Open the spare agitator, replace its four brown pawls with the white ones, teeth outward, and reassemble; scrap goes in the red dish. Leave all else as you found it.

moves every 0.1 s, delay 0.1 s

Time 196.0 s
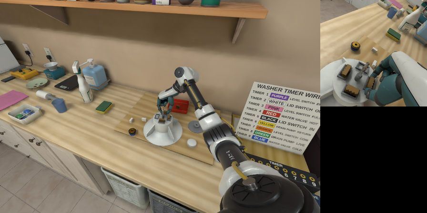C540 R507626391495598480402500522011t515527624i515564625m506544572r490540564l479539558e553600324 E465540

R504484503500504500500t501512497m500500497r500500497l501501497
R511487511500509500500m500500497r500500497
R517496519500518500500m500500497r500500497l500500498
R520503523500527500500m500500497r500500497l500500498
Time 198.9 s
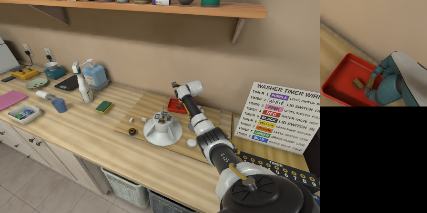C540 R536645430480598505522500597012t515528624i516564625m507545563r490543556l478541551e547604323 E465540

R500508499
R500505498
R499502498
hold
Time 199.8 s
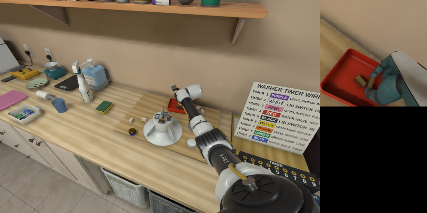C540 R536649430480598505522500597012t515527624i515564625m507545563r490543556l478541551e546604323 E465540

R500497498t500496500i500504500
Rt500495500i500507500m500499503r500499502l500499502
Rm500499506r500500504l500499504
Rt500498500m500500506r500499503l500499503
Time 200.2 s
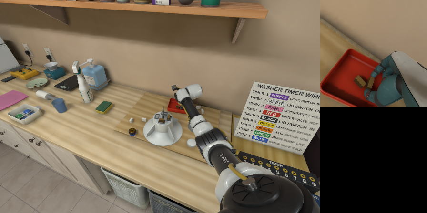C540 R536649430480598505522500597018t515523624i515569626m507544564r490543557l478541552e546604322 E465540

R500494498m500500506r500498506l501498503
R500486498m500500505l501498503
R497476494t500499500m500500504r500499505l501499503
R493467486r500500502
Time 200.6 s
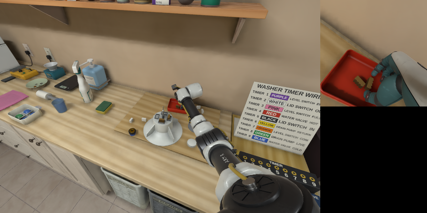C540 R536646430480598505523500597022t515521624i515572626m507544572r490540564l479538557e548604322 E465540

R488463474i499501500r500500502l500500501
R483462464l500500501
R479465456
R476467451l500501501
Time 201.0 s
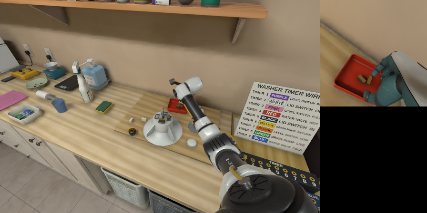C540 R531632419481598506523499597023t515521624i515573626m507544574r490540566l479538559e557609316 E465540

R473470447
R471473444
R472478444
R474485448
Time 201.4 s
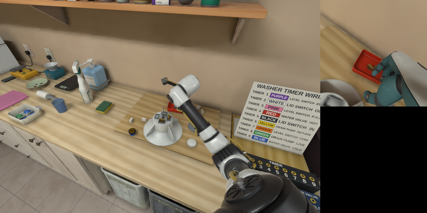C540 R522622400480598506523499597023t515521624i515573626m507544574r490540566l478539560e561612311 E465540

R478493458
R485501471
R492505484
R496504494
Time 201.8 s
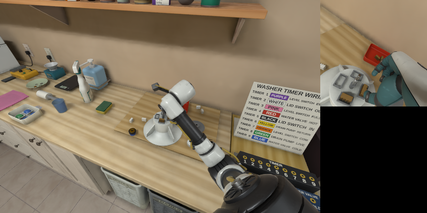C540 R514618383480598506523499597023t515521624i515573626m507544574r490540566l478539560e557619304 E465540

hold
hold
hold
hold
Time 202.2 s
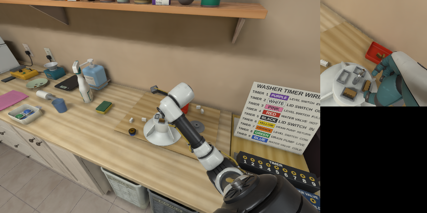C540 R513620382480598505523500597023t515521624i515573626m507544574r490540566l478539560e556620303 E465540

hold
hold
R498499499
hold
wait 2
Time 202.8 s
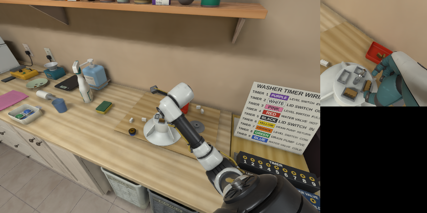C540 R513620382480598505523500597023t515521624i515573626m507544574r490540566l478539560e555621303 E465540

R500503500500500501500
R500508500
R501511500
R500510499500499500500
R499508499
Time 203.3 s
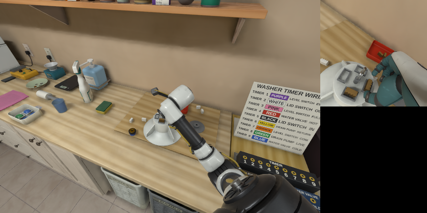C540 R513623382479598505523500597023t515521624i515573626m507544574r490540566l478539560e557621301 E465540

R499505499t500505500i500494500
R499502499
R499501499i500493500
Rt500504500i500493500
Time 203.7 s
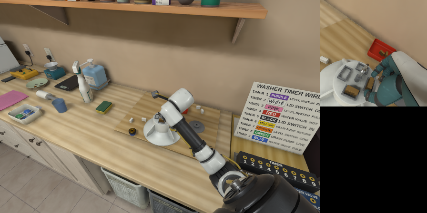C540 R513626382479598504522500598017t515524624i515569626m507544574r490540566l478539560e558622300 E465540

Rt500504500i501494500
Rt500501500i500498499
Rt501503499i501494498r500500499
Rt501508498i502490497m500500498r500500497l501500498
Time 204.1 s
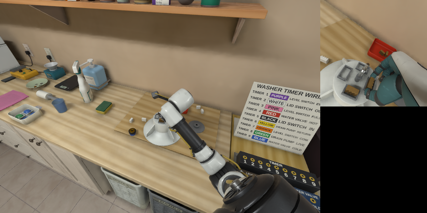C540 R513627382479598504522500598013t515526625i515564626m507544574r490540566l478539560e558622300 E465540

R499495499t501512497i502488497m500500497
R499488499m500500497r500500497l501500497
R500484507t501512497m500500497r500500497
R503485519m500500497r500500497l500500498
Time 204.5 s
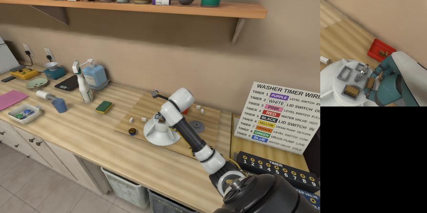C540 R513624382479598504522500598012t515527624i516563625m507544571r490540563l479539557e557621302 E465540

R506492534m500500497r500500497l500500498
R509501548500501500500
R510509556m500500497r500501497l500501498
R511514559
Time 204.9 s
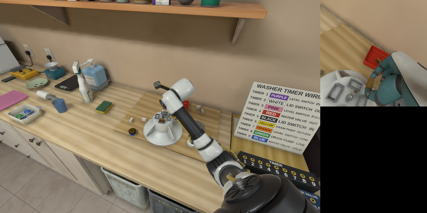C540 R516623398479598504522501598012t515527624i516563626m507544567r490540560l479540554e553614312 E465540

R510517556m500500497r500501498l500501498
R510519551
R509521547m500501498r499501499l500501498
R508522541
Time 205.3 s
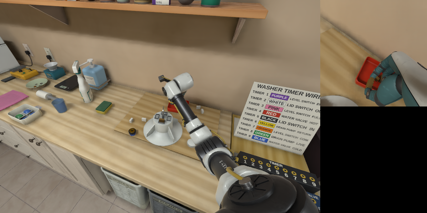C540 R519629419479598503522501598012t515527624i516563626m507544564r490541557l479541552e545609319 E465540

R506522533
R503518519r500501499
R501512508
R500505501
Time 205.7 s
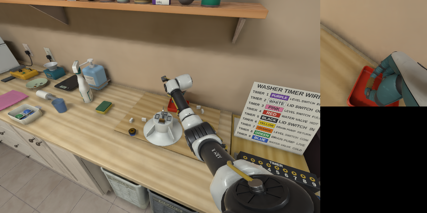C540 R522639433479598504522501597012t515527624i516563626m507545563r490542556l478542551e535599327 E465540

hold
hold
hold
hold
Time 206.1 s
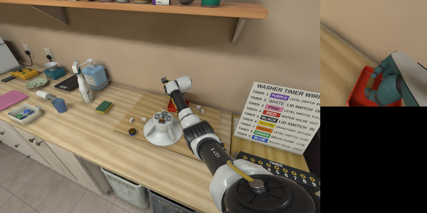C540 R522640434479598504522500597012t515527624i516563626m507545563r490542556l478542551e535599327 E465540

hold
R500497498
R501497497
hold
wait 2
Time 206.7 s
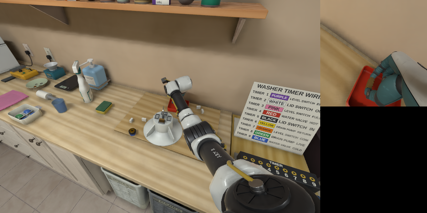C540 R522640433479598504522500597012t515527624i516563626m507545563r490542556l478542551e535600327 E465540

R501501499500501500500
R503505499
R503509498500501499500
R501511498
R499512498
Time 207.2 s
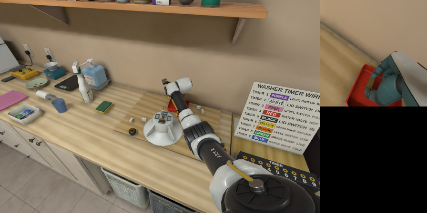C540 R524644434480598505524500597012t515527624i516563626m507545563r490542556l478542551e535600326 E465540

R500510498
R500508498
R500505498
R500502498
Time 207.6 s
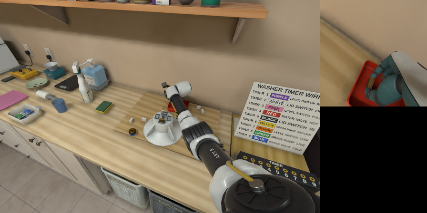C540 R524648433480598504524500597012t515527624i516563626m507545563r490542556l478542551e534600326 E465540

hold
R500498498
hold
hold
